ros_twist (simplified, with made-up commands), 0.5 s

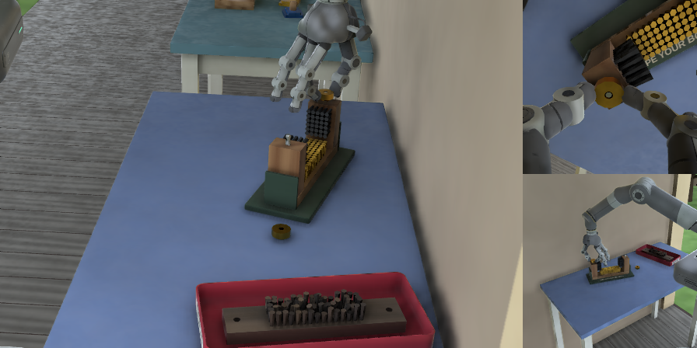R 719 178 150, 0 0 -100, -88 -47 0, 24, tips 0 -26 175, 30 94 176, 0 22 177, -30 94 176. Camera 414 -1291 729, 11 88 -46, 99 -11 4

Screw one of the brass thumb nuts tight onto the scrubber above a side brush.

twist: {linear: {x: 0.001, y: 0.001, z: 0.002}, angular: {x: 0.00, y: 0.00, z: -0.19}}
gripper: {position: 0.011}
thumb: {thumb_x: 0.000, thumb_y: -0.025, thumb_z: 0.008}
index: {index_x: 0.000, index_y: 0.000, index_z: 0.000}
middle: {middle_x: 0.000, middle_y: 0.036, middle_z: 0.013}
ring: {ring_x: 0.000, ring_y: 0.000, ring_z: 0.000}
